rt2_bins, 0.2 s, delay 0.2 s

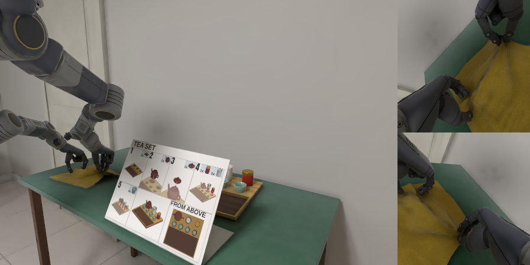R 561 68 49, 0 0 -100, 99 11 0, 0, tips 16 39 124, 24 52 125, 6 53 124, -10 43 56, -22 42 50. L 585 253 15, 0 0 -100, -88 47 0, 34, tips 14 -20 125, 24 -68 126, 6 -69 125, -10 -40 66, -21 -39 60. Base. Camera -260 -769 470, 89 39 -22, 41 -91 0

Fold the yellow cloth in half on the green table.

0 128 128 128 128 128 128 255 128 128 128 128 128 128 128 128 128 128 128 128 128 128 128 131 127 128 128 128 128 247 128 125 127 128 129 128 128 130 128 128 128 127 129 128 127 128 128 128
